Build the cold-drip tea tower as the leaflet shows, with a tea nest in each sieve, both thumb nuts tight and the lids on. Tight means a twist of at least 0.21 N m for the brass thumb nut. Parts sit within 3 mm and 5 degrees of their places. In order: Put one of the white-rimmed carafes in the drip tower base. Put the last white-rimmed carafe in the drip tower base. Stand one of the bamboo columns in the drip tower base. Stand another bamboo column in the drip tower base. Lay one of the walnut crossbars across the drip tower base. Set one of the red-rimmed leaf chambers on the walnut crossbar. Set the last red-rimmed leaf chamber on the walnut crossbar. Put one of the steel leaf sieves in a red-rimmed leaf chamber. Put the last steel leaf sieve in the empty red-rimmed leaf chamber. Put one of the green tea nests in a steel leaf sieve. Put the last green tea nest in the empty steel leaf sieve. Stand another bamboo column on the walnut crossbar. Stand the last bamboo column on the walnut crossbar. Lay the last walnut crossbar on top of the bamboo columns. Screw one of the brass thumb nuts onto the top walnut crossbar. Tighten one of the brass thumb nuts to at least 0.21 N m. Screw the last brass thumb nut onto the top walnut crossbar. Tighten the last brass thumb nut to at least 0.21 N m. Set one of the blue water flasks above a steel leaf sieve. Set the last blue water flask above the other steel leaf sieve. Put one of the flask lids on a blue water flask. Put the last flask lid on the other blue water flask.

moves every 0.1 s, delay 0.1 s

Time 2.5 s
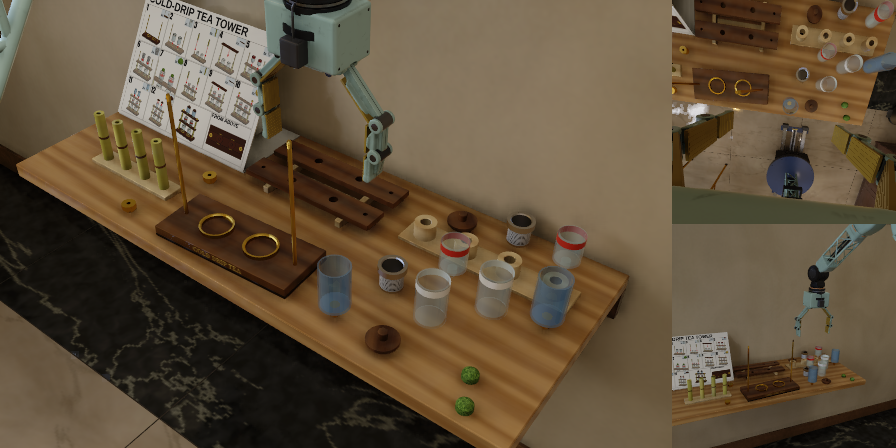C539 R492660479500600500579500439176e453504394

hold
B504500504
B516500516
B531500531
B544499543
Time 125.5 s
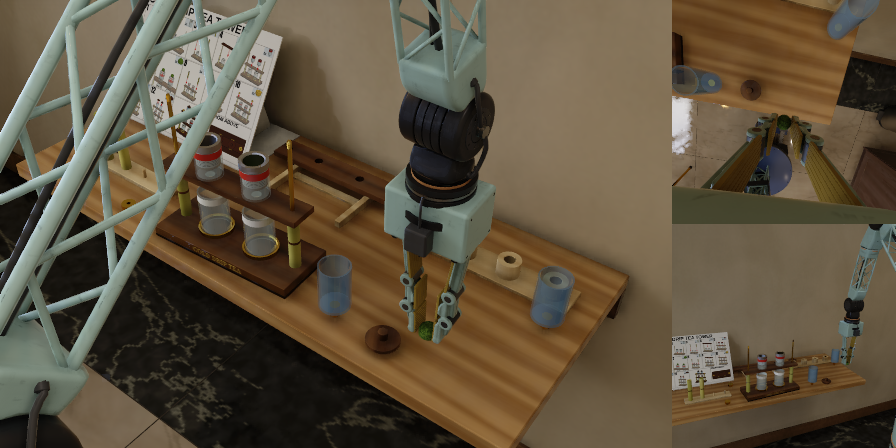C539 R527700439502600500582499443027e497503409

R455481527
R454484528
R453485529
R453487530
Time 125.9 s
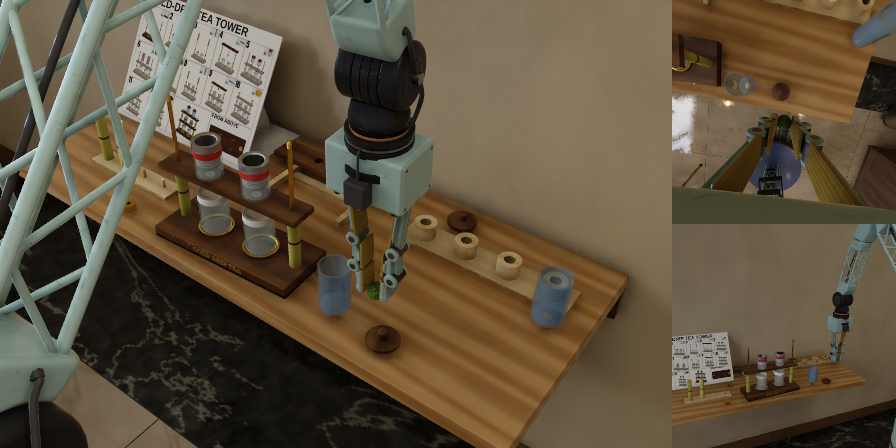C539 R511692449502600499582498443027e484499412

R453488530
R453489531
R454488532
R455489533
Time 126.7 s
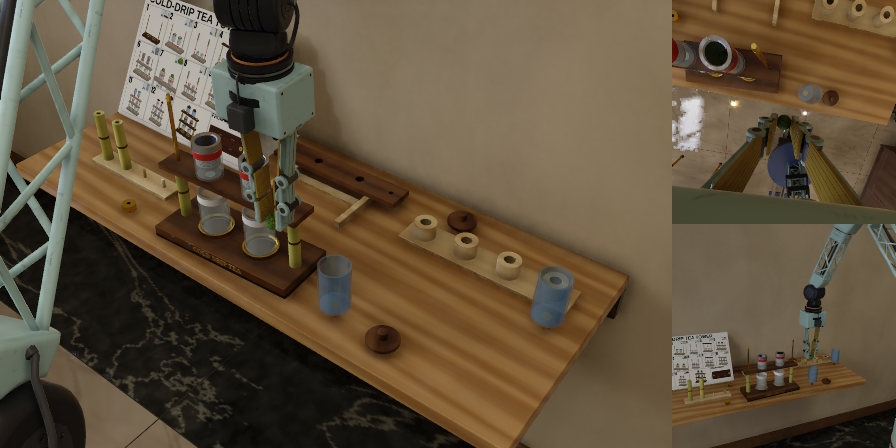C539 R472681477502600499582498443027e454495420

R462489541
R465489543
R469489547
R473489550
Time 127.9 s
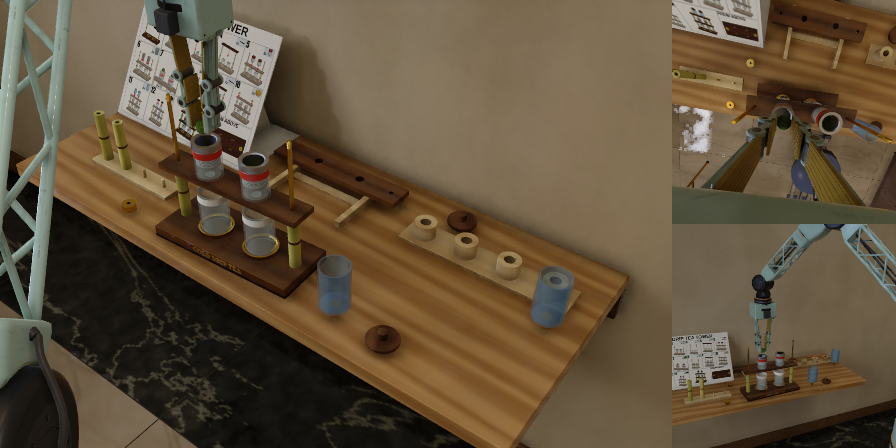C539 R440673531500600498582499443027e435512443

hold
hold
hold
R500504500
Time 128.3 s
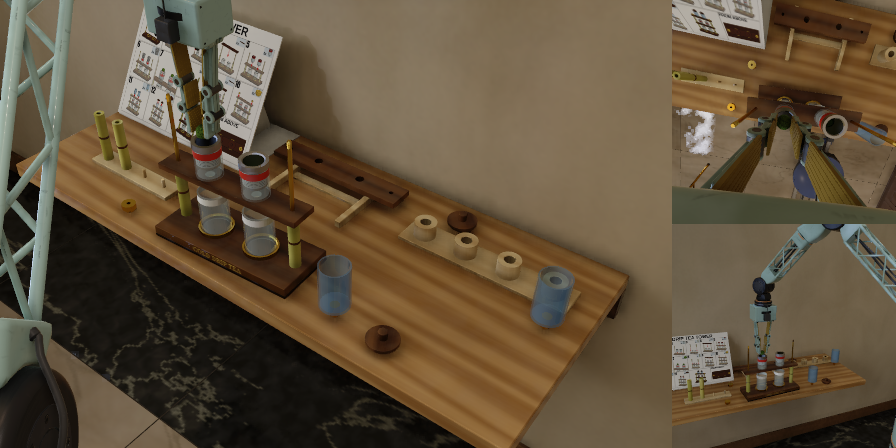C539 R440676531500600500582500443027e435512443

R501507499
R501508499
R500507500
hold
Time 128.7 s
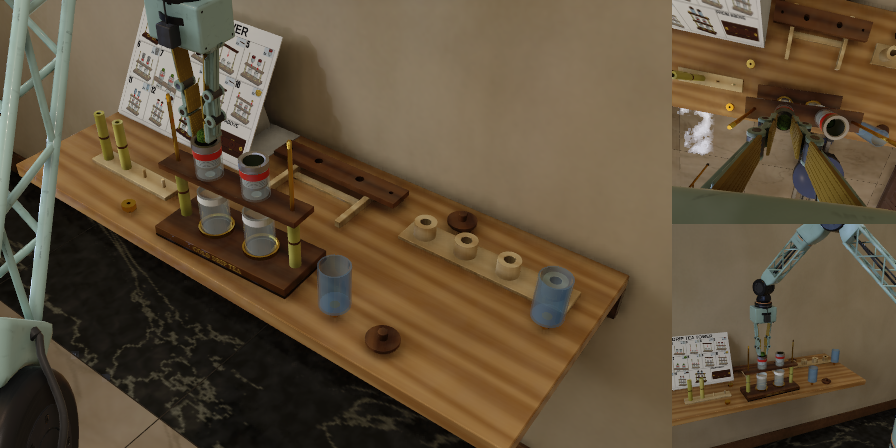C539 R440678531500600500582500443027e435513444

R500502500
hold
hold
R500500500500500500517
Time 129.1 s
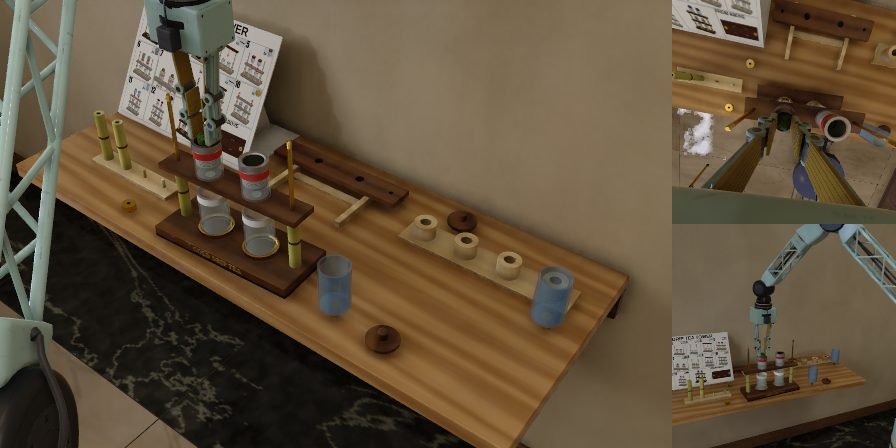C539 R440679531500600500582500443027e435514445

hold
hold
hold
hold
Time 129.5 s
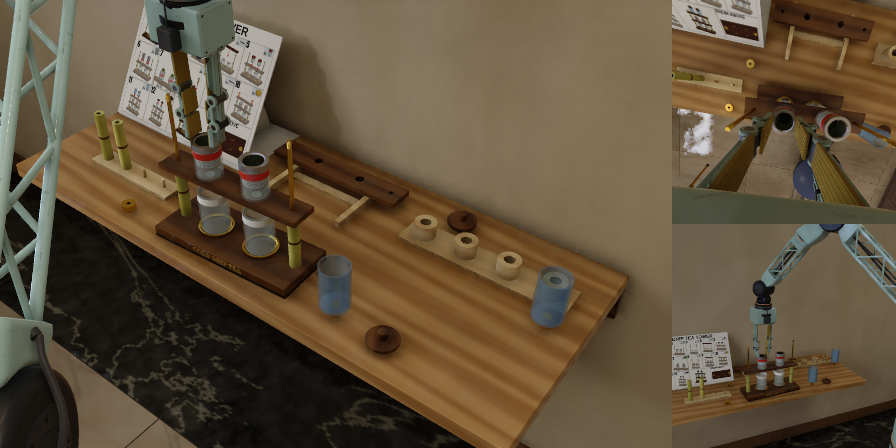C539 R440679531500600500582500443044e435514445

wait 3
R500494500
R500486500
R498473501
R496464504
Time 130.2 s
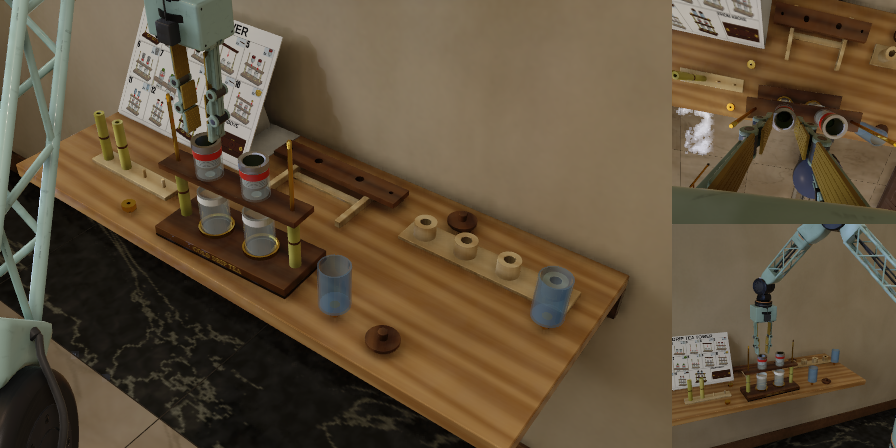C539 R440673531500600501582500443044e435511442

R490457509
R484456516
R476464524
R471473530499500500497
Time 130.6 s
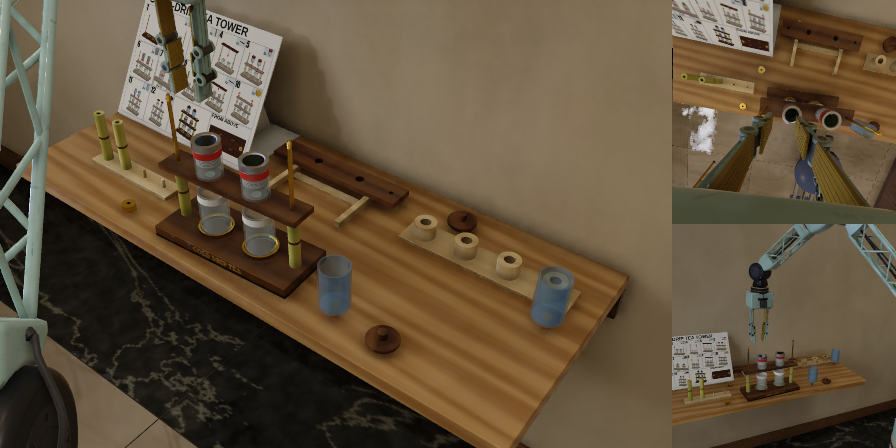C539 R434655537500600501582500443044e431507438

R466485535
R463494536
R462502537
R462507538
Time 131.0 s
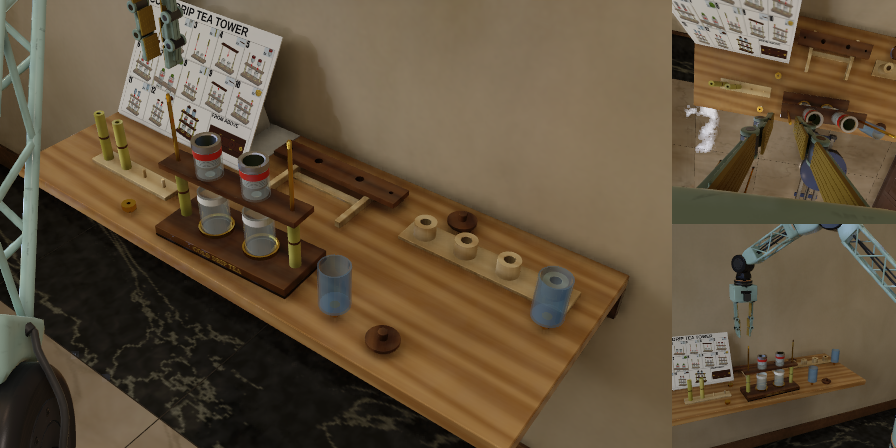C539 R421650550500600499582499443041e425512444

R463512538
R463516537
R464519535502500501497
R465523535
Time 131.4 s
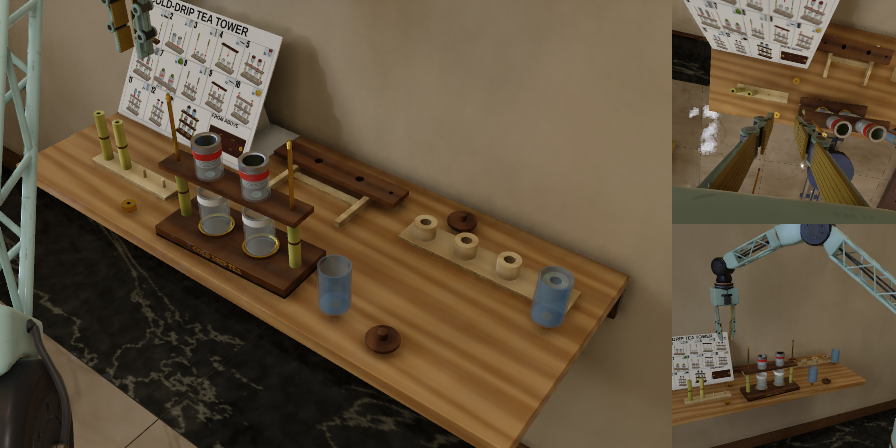C539 R405655566501600498582499443041e416527456

R467528533
R470534531
R474540527
R477544524
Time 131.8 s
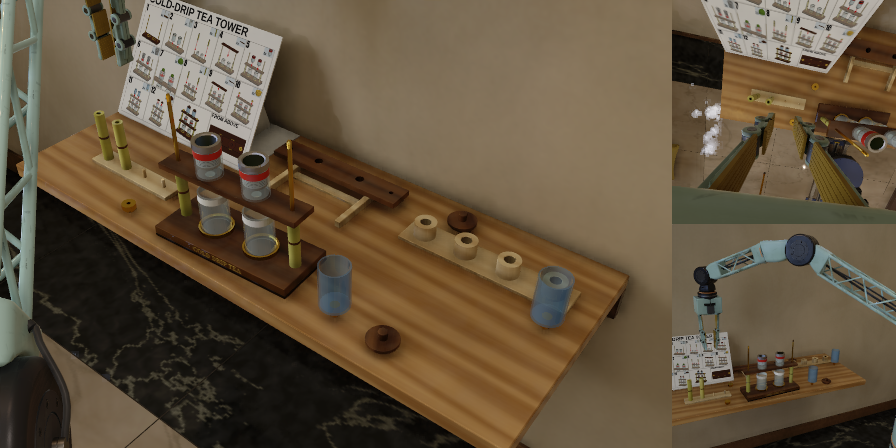C539 R392667580501600498582499443038e408547467

R482548518
R487551514
R492549509
R495544505
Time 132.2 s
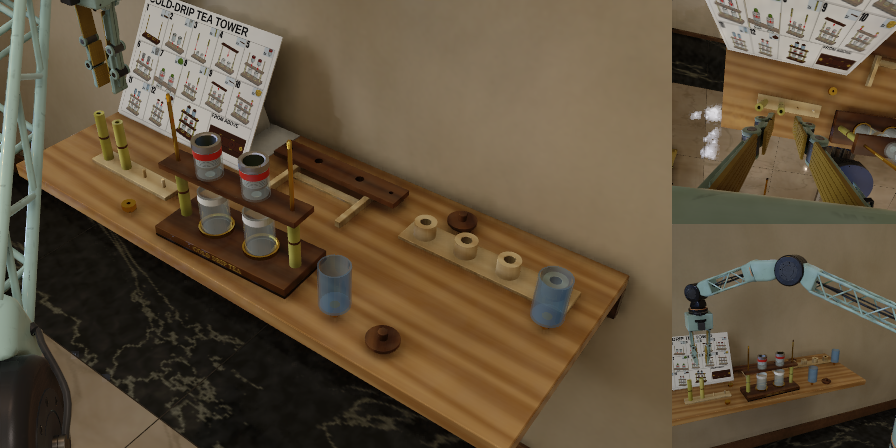C539 R384689587500600498582499443038e403570477

R498531502
R499520501
R500509499
hold
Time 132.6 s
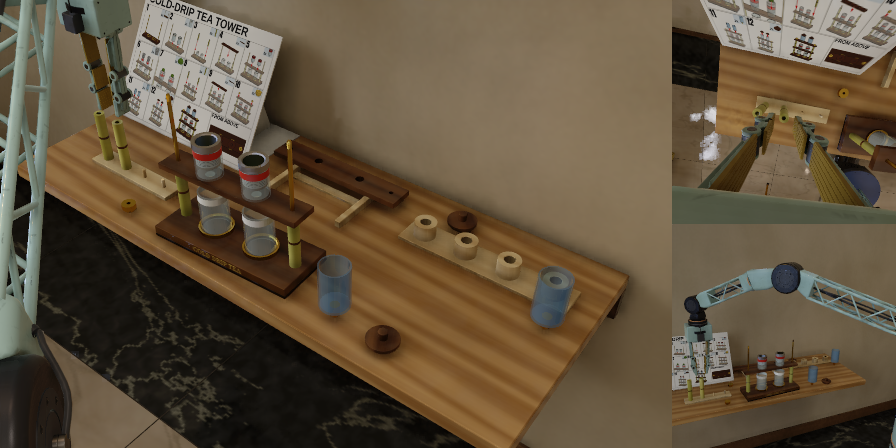C539 R384698587500600499582500443038e402574478

R500500500
hold
hold
hold
R500505500
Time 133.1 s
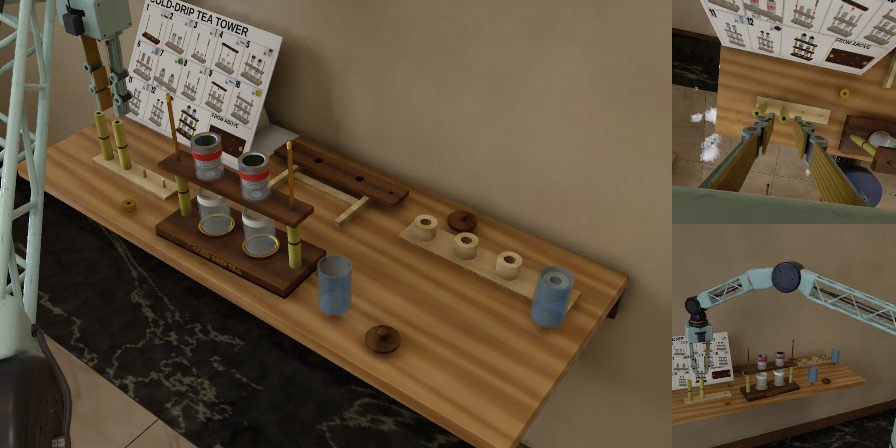C539 R384698587500600500582500443038e402573478

R500509500
R500516500
R500519500
R500521501
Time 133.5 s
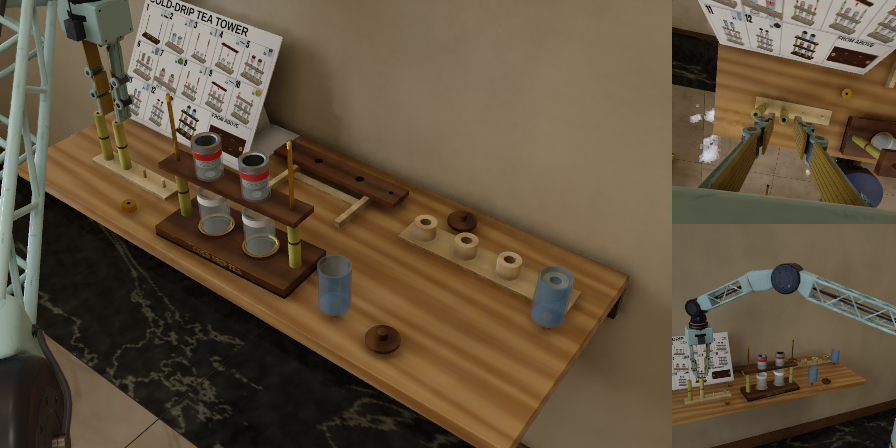C539 R384703587500600500582500443038e402577479

R500519500
R500514500
R500508500
hold
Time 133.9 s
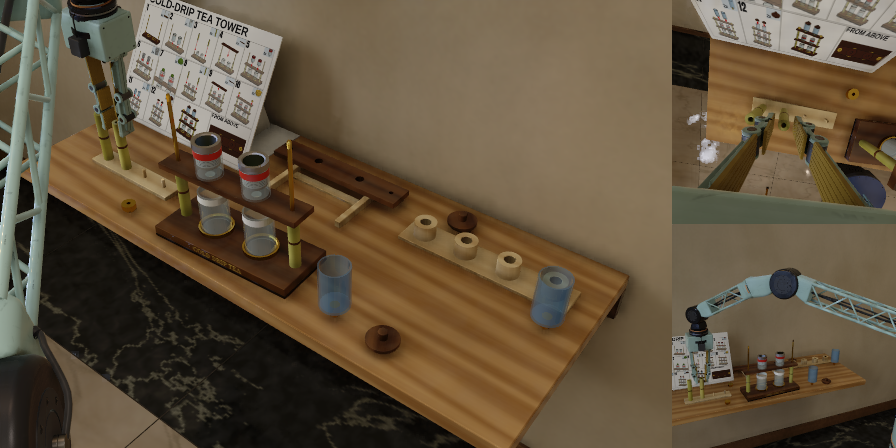C539 R384710587500600500582500443038e402580480

R500501500
hold
R500500500500500500473
hold
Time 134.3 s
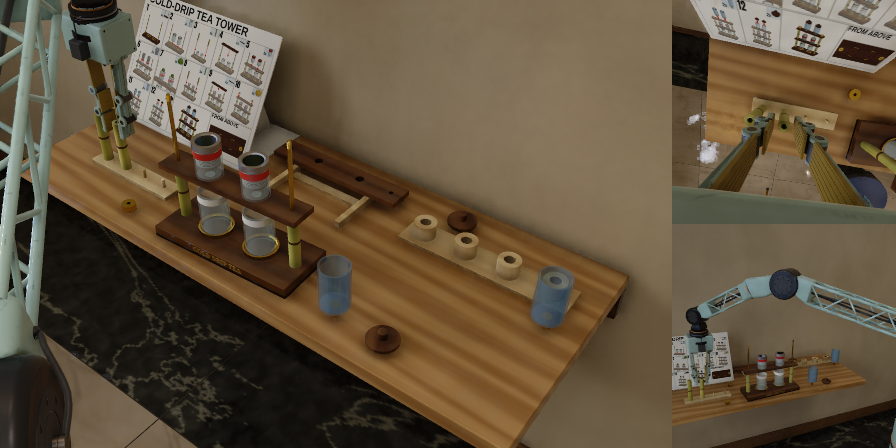C539 R384711587500600500582500443036e402580480

hold
hold
hold
hold
R500494500
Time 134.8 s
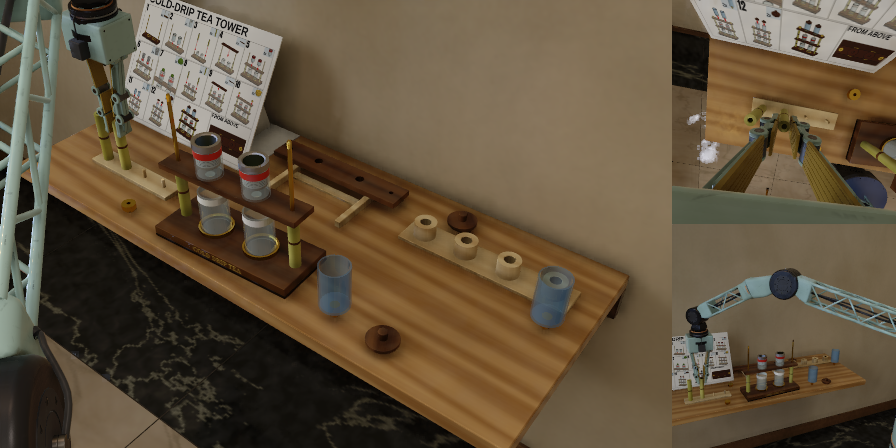C539 R384711587500600500582500443021e402580480

R500486500
R500476500
R500470500
R501464499
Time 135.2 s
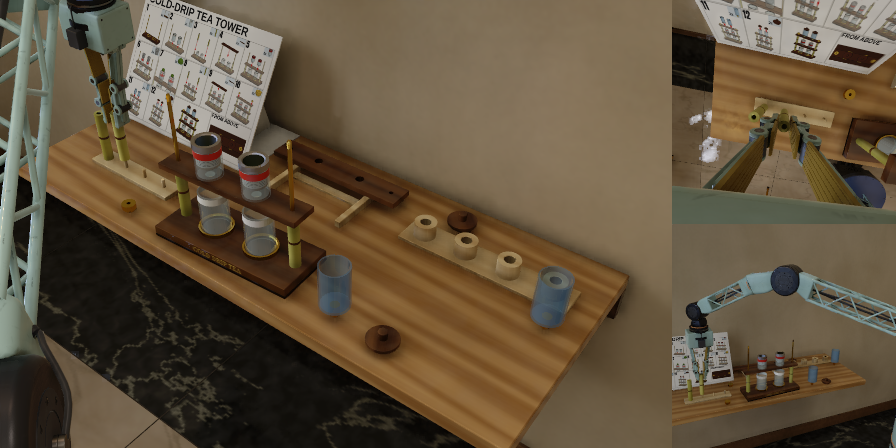C539 R384704588500600501582501443021e402576479

R502458498
R504453494
R507449491
R512449487
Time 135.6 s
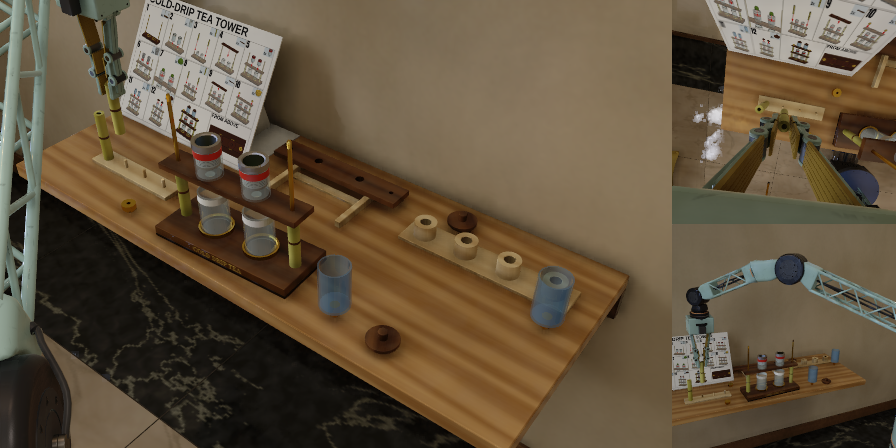C539 R385685586500600501582501443021e403565475

R516451483
R519455479
R522457476
R525461473
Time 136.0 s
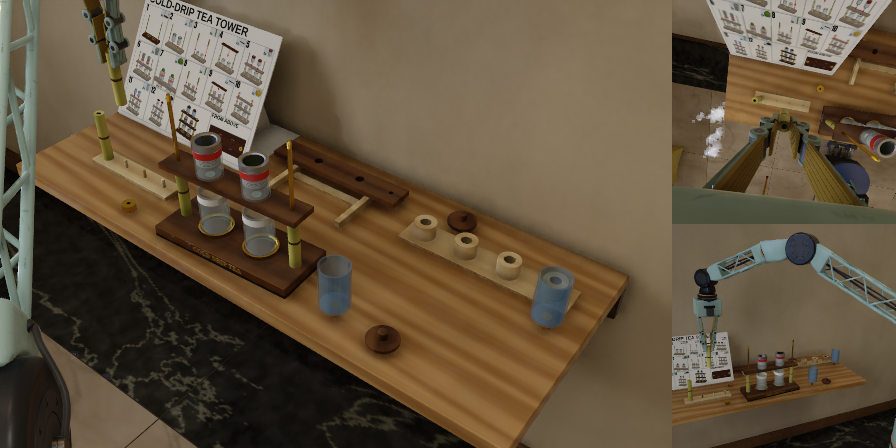C539 R393663577499600502582502443021e409541464

R527463470
R529466468
R531469467
R531471466
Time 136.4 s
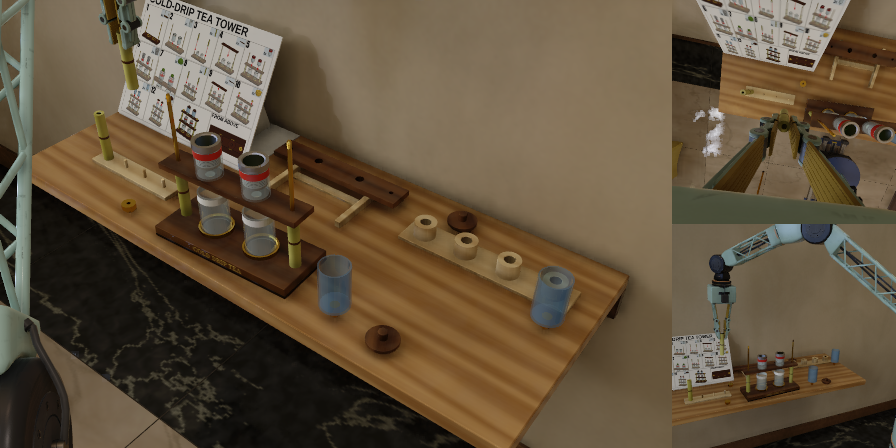C539 R404649565499600502582502443021e414526454

R531473465
R532474465
R531478467
R527486471
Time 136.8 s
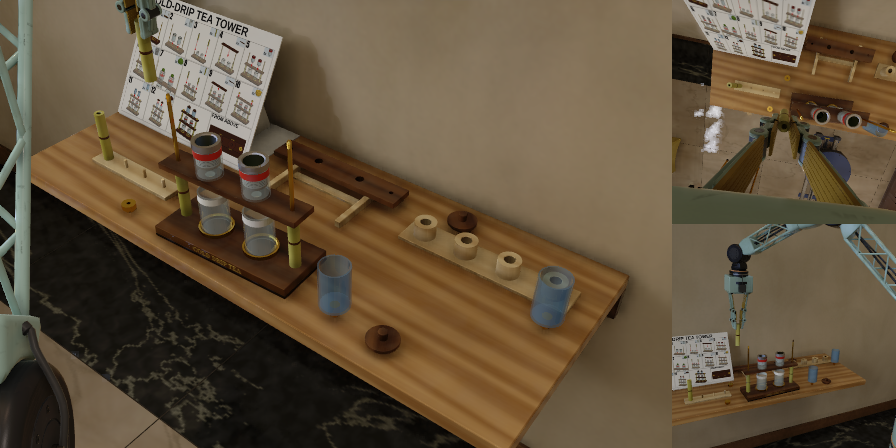C539 R417638550499600502582502443021e422510441

R521496478
R512506488
R505510496
R501508500
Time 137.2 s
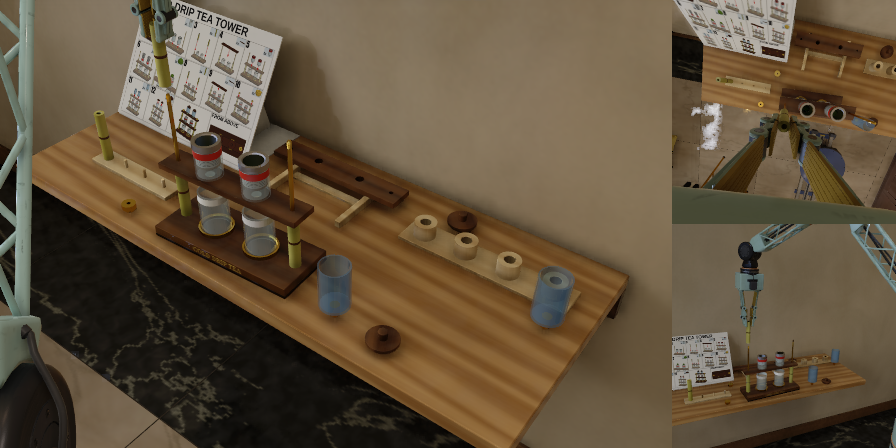C539 R424637542499600501582501443021e426503434

hold
hold
hold
hold
R500505500
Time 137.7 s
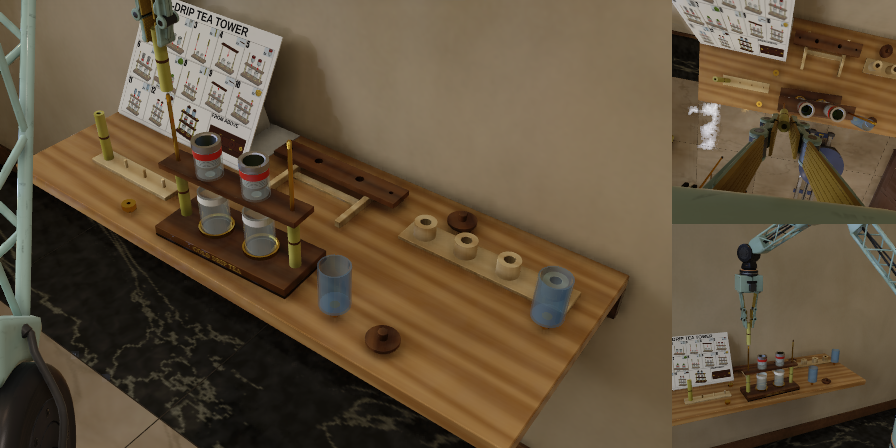C539 R424638542500600500582500443021e426504435

R500510500
R500513501
R500514500
R500518500
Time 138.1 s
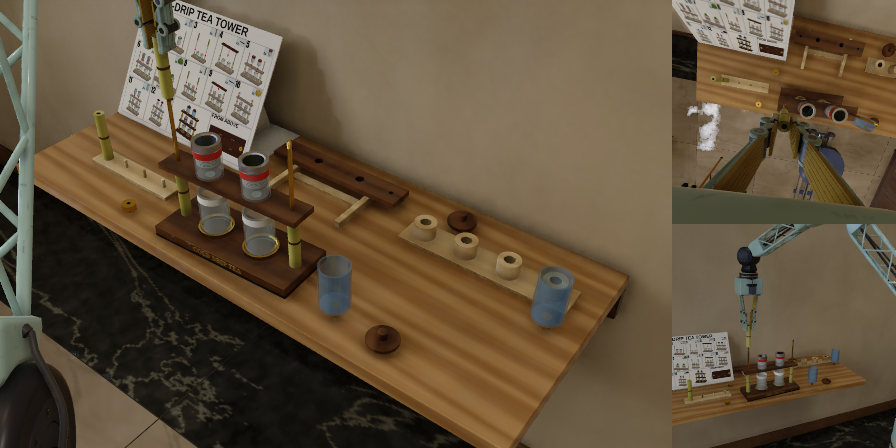C539 R424643542500600500582500443021e426506437

R500522500
R500530500
R500538500
R500545500
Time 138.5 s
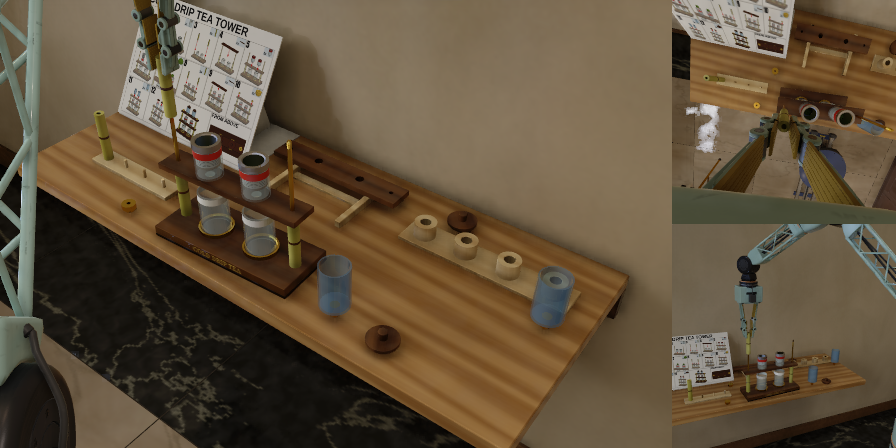C539 R424656542500600499582500443021e426510442

R500544500
R500538500
R500531500
R500520499
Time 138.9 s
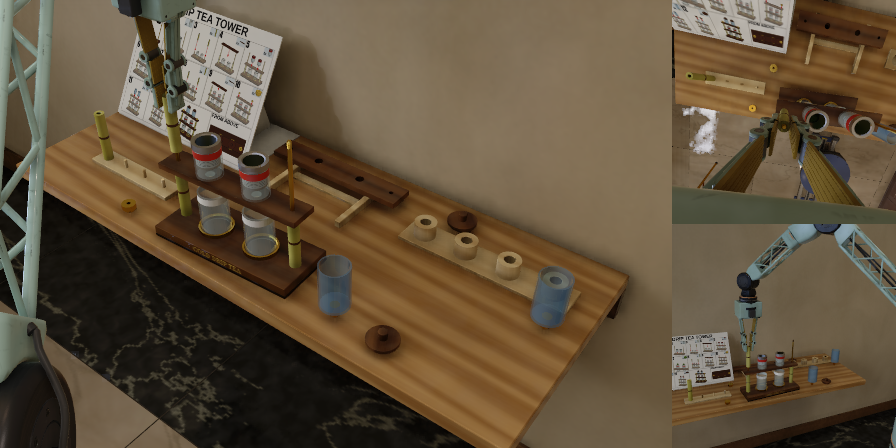C539 R424672542500600499582500443021e426516447

R500511500
hold
R500501500
hold
hold
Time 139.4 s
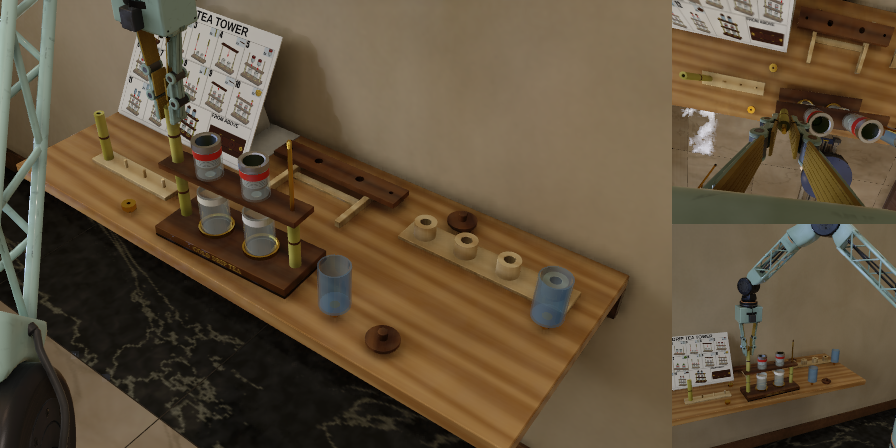C539 R424676542500600500582500443021e426518449

R500501500500500500516
hold
hold
hold
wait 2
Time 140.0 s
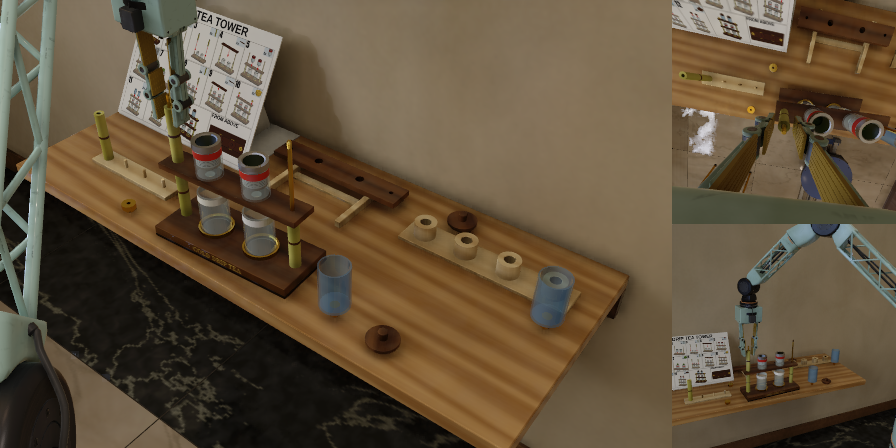C539 R424676542500600500582500443037e426519449

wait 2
R500494500
R500486500
R500473500
R498463502
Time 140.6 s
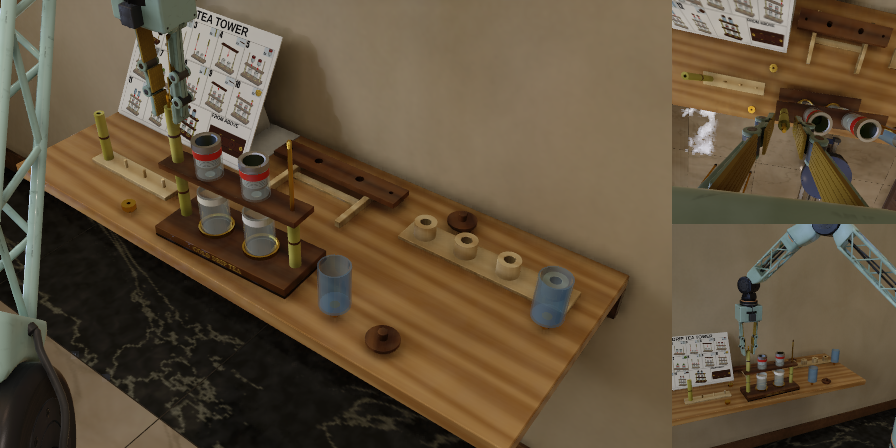C539 R424673542500600500582500443037e426517448

R493458507501500499500
R485460515502500498500
R475472525
R468486533501500498503
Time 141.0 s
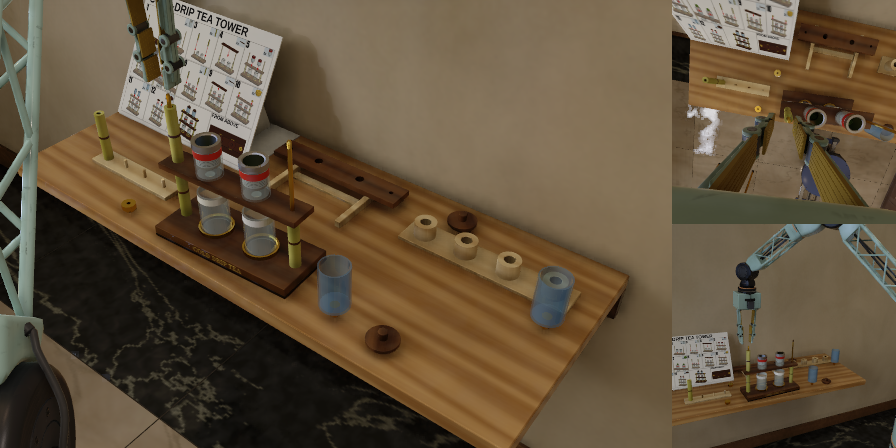C539 R421656545501600503582501443037e424511442

R464501537502500498503
R463508538
R464515538503500499500
R464520538504499499500
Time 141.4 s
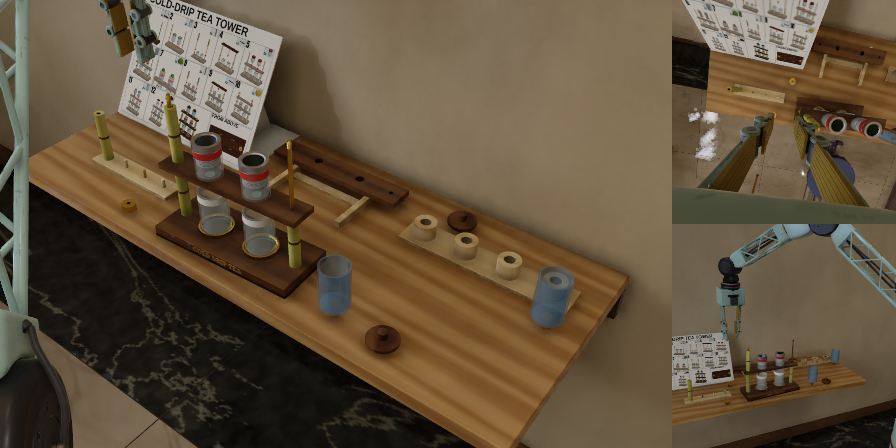C539 R405654562503600504582499443040e413524453

R464521535504499499500
R465523536504500499503
R466527535504500499500
R467529534505500499500
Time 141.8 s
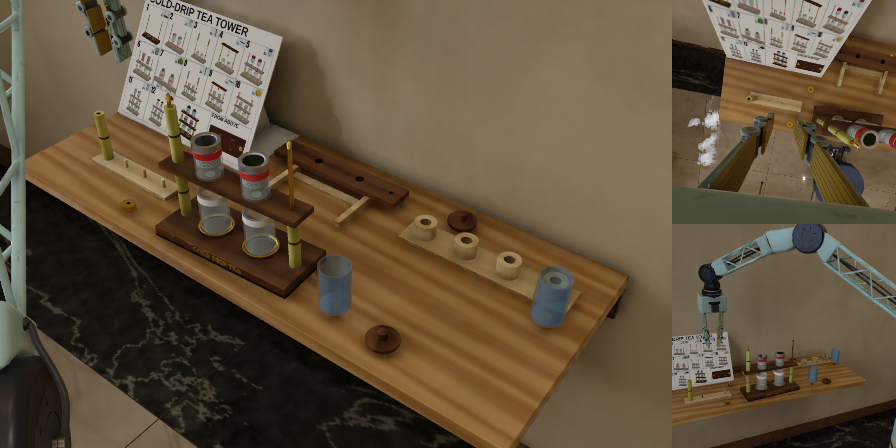C539 R390663577506600506582499443043e403542464

R469532532505500499500
R471537530505499499500
R474542526505499499500
R479545522505500499500
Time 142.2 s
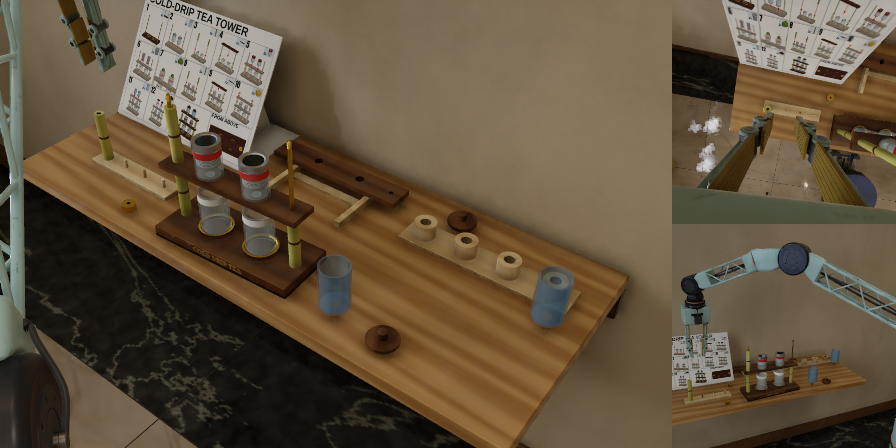C539 R379674589508599509582499443043e396558471

R485545516504500499500
R491543510504499499500
R496532505
R499520502503500500500
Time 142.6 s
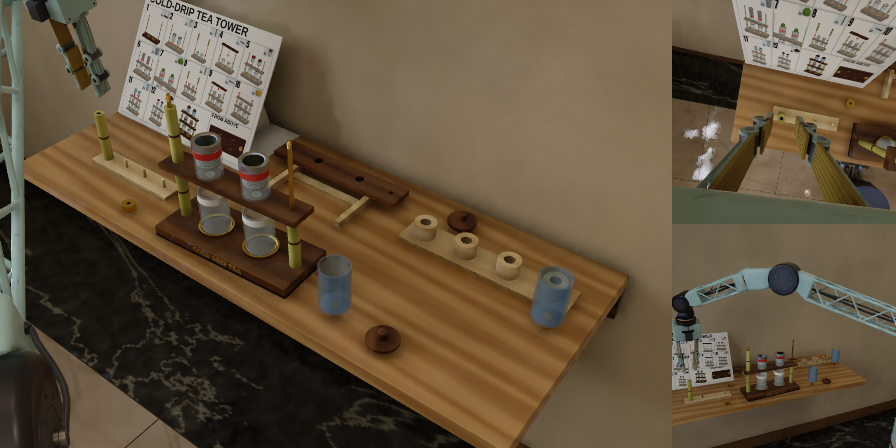C539 R372695596510599512582498443043e390576476

R500509501
hold
hold
hold
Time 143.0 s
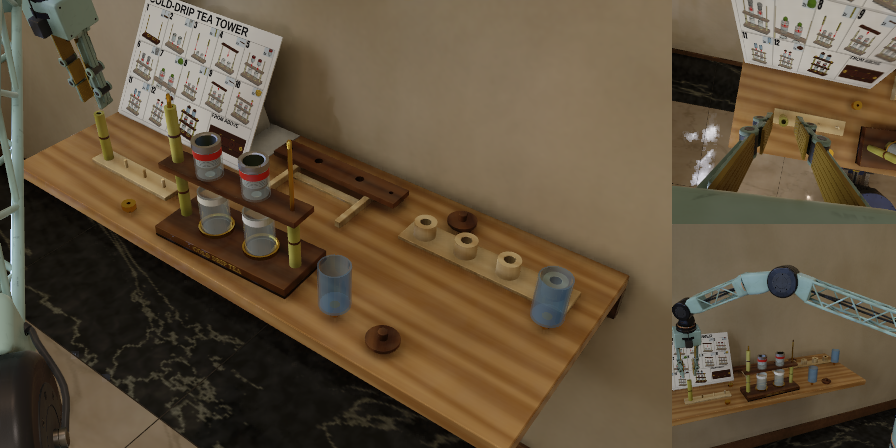C539 R372698596510598514582499443043e390576476

R500504500
R500509500
R500516500
R500521500
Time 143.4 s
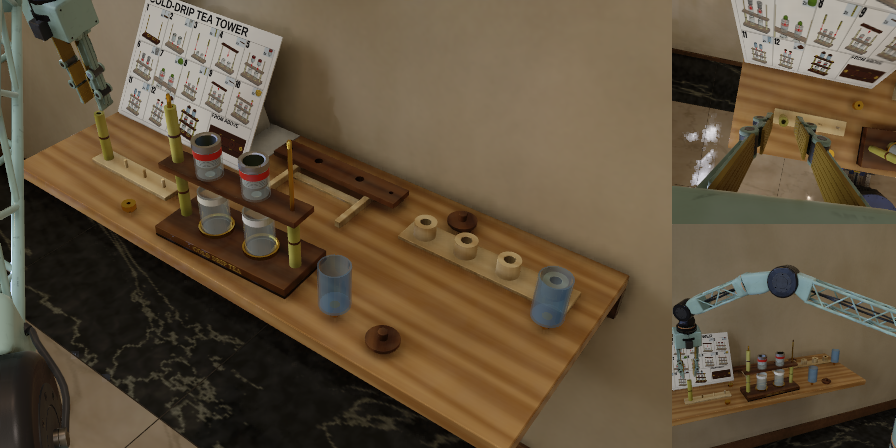C539 R372701596510598514582500443043e390578477

R500522500
R500520500
R500513500
R500509500
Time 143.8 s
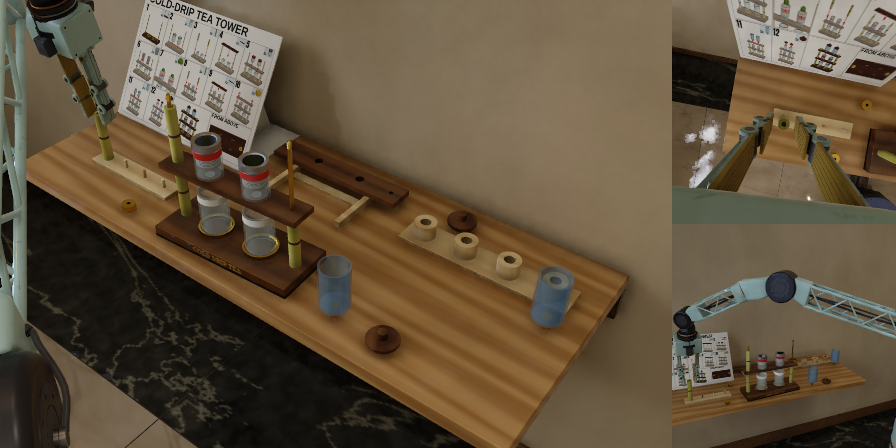C539 R372709596510598514582500443043e390582478

R500504500
hold
R500500500
R500500500500500500468
hold
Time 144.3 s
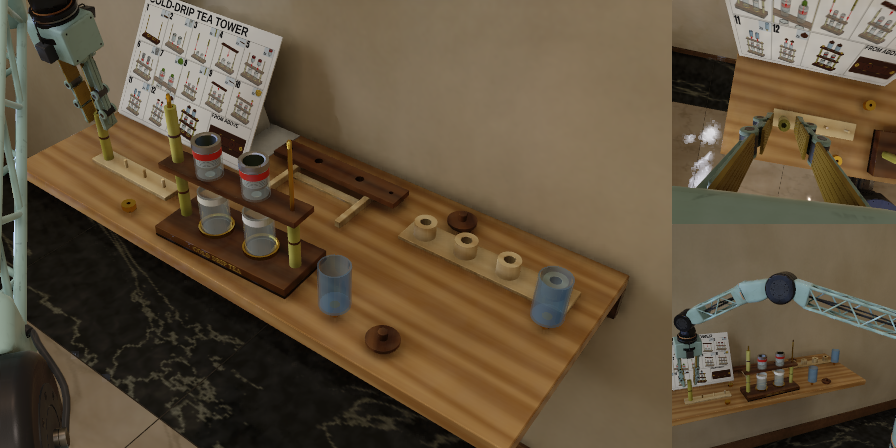C539 R372711596510598514582500443043e390583478

hold
hold
hold
hold
